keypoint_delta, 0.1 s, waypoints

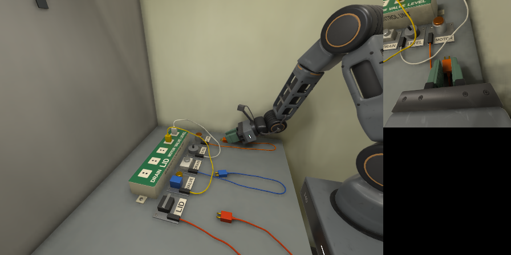R 148 400 634, -86 47 20, 22 0 97, 20. Base. Camera 424, -2 48 88, 100 4 0

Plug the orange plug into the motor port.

R500495500504500519496500481 B500500500
